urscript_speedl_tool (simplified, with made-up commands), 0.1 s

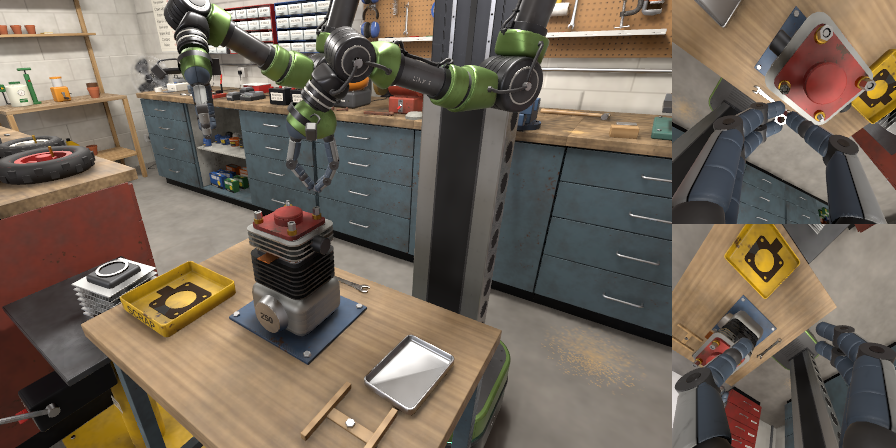R -281 165 833, 0 100 0, -28 0 96, 70, tips 0 -45 145, 12 43 147, -12 43 146. L -49 253 708, 0 100 0, -100 0 4, 1, tips 0 10 145, 12 -8 147, -12 -8 147. Base. Camera 549, -2 44 90, 100 4 0

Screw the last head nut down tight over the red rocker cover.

right: speedl(in_tool([0.000, 0.000, 0.000, 0.00, 0.00, 0.00]), a=5)
right: rq_move(113)
right: set_thumb([0.000, 0.000, 0.000])
right: set_index([0.000, 0.000, 0.000])
right: set_middle([0.000, 0.000, 0.000])
left: speedl(in_tool([-0.056, 0.141, 0.044, -0.02, 0.03, -0.22]), a=5)
left: rq_move(255)
left: set_thumb([0.000, 0.000, 0.000])
left: set_index([0.000, 0.000, 0.000])
left: set_middle([0.000, 0.000, 0.000])
set_base([0.000, 0.000, 0.00])
